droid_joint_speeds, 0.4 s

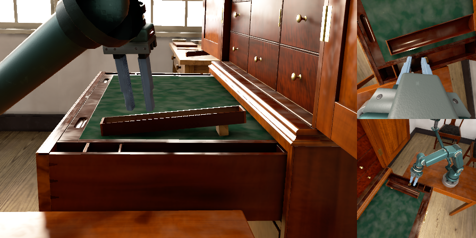R joints 3 25 79 5 60 -29, 371 -40 185, 28 6 -96, 41 -91 6, 26. Camera -149 -581 344, 73 64 -24, 66 -75 2

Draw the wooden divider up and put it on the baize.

[0.07, 0.09, 0.60, 0.14, -0.47, -0.68, 0.67]
